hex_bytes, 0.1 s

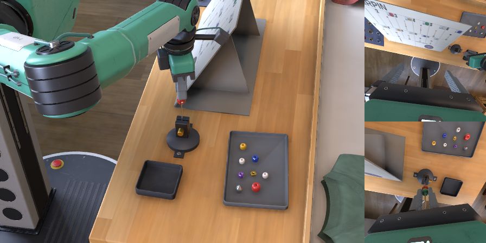R -33 890 1016, 1 100 0, 18 0 -98, 16. L -29 682 1262, 0 100 0, -16 0 -99, 110. Camera 1901, -2 70 72, 100 3 0

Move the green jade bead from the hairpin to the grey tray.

8047FD7D3800800800E67800800800800800800000
